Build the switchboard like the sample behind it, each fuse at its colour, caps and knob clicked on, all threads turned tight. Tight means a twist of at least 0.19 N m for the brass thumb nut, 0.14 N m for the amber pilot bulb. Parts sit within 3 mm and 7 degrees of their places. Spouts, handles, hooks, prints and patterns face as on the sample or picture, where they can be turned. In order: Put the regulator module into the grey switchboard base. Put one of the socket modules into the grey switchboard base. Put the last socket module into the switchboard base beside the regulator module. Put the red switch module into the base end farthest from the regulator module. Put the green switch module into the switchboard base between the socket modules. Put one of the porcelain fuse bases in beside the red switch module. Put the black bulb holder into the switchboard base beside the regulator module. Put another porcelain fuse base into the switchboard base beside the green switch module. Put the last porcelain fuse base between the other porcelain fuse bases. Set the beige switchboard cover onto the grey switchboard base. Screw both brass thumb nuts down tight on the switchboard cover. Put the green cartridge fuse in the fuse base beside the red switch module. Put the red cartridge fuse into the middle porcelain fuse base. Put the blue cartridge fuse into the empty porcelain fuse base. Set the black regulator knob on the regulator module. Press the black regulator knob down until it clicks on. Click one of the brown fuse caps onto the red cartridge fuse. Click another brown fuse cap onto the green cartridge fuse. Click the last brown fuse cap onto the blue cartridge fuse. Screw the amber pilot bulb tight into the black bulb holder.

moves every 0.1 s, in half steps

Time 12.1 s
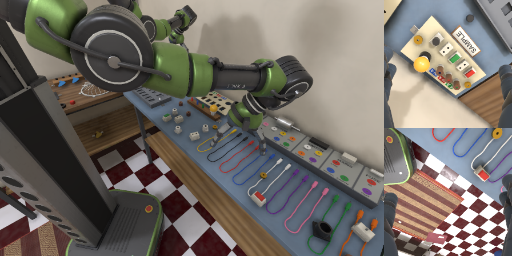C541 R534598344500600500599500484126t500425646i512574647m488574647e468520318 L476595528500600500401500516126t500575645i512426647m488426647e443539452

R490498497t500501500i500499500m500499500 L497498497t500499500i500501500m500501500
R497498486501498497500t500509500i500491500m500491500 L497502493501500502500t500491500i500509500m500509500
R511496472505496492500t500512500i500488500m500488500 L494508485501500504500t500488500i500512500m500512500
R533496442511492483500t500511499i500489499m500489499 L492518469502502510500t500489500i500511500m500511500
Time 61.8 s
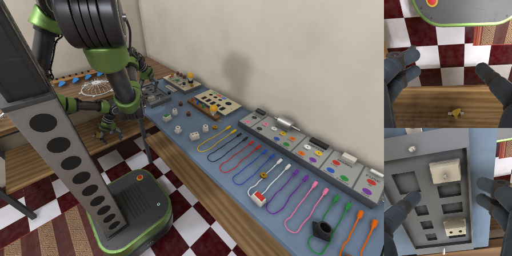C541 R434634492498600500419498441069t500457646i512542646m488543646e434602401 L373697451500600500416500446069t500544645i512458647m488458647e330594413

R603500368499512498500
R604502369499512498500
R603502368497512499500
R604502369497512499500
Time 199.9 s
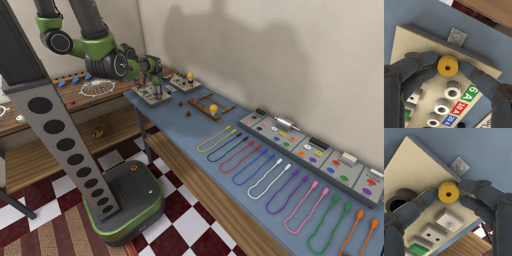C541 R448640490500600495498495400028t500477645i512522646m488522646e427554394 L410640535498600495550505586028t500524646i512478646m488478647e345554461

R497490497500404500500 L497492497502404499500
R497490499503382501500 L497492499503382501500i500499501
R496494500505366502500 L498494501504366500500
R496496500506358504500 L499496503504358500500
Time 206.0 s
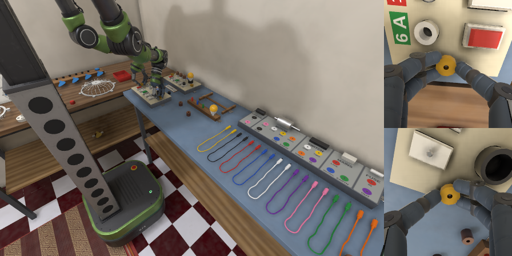C541 R448640489502600503546496589014t500484644i512515645m488516645e434545425 L410640535503600502416503446015t500517644i512484646m488485646e365553482

R495498498499650503500 L497500497501648502500t500493498i500506498
R495498498499650503500 L497500497501650502500m500506498
R496498500501648502500 L497500499501650502500
R496500500501648502500 L497500499501650502500i500505498m500505498
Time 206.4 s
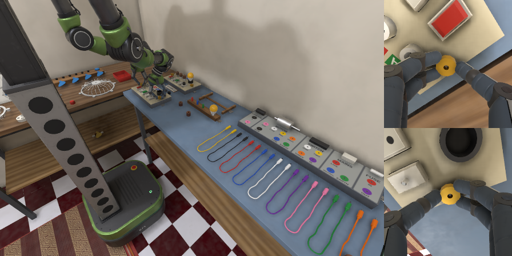C541 R447640489503600501596497528014t500484644i512515645m488516645e435548417 L410640535503600499403503522016t500517645i512484646m488484646e361554476

R497500499501648502500 L497500497500650500500t500494498
R497500499501648502500 L499500496502650499500t500495498m500504499
R499500498501648502500i500488496m500486495 L499502496500650500500i500504499
R499500496500648500500 L499502496499648498500
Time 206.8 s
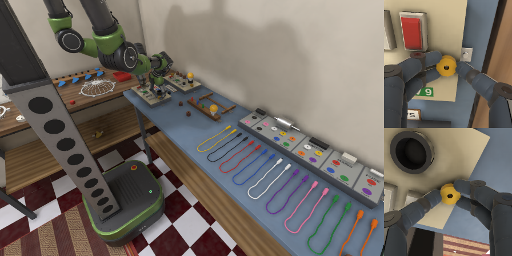C541 R448640490503600498587497451014t500484644i512515645m488516645e432552404 L410640535501600497448503585016t500517645i512484646m488484646e353554469

R499500496499644498500 L499500496499642498500t500493498i500504499m500505499
R499500496499638498500 L499500496499636496500t500492497m500505498
R499500496499626498500 L499500496499626496500
R497500497499612498500t500515494i500489496m500488496 L499500496499612498500t500493498m500504499
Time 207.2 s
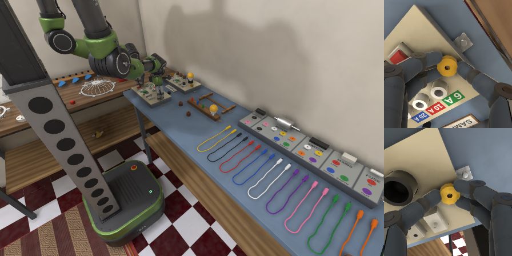C541 R448640490501600495529495405014t500484644i512515645m488516645e428554396 L411640535498600494520506598016t500518645i512485646m488485646e347554463

R497498497501582497500i500490496 L497500497501584497500m500503499
R497498497501548497500t500514494
Rm500489496
Rt500513495i500490497
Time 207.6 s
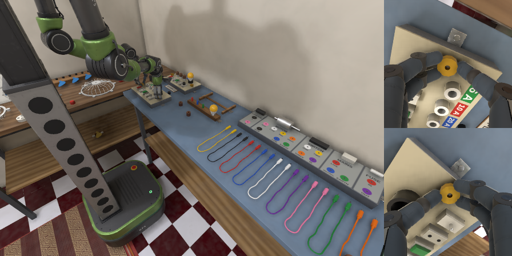C541 R448640490499600496494496400014t500484644i512515645m488516645e427554394 L411640535496600496554505584016t500518645i512485646m488485646e346554461

Ri500491497 Lt500493498i500502499
Lm500502499
Rt500512496i500492497m500491497 Lt500494498
Rt500505498i500496499m500496499 Lt500497499i500501500m500501500
Rt500499500i500501500m500501500 Lt500501500i500499500m500499500
Rt500498500i500502500m500502500 Lt500502500i500498500m500498500
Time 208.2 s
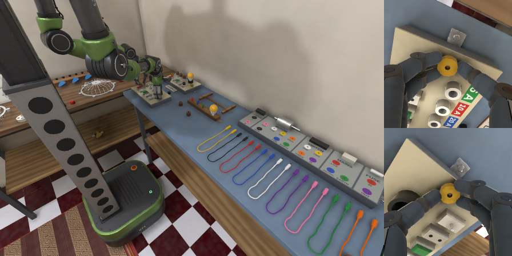C541 R448640490499600496493496400017t500483644i512516646m488517646e426554393 L411640535496600496555505584018t500519645i512484646m488485646e346554461

Rt500497500i500503500m500503500 Lt500503500i500497500m500497500
R497502497 Lt500503500i500496500m500496500
L502500499499500498500m500497500
R499502496500500500500 L502500499
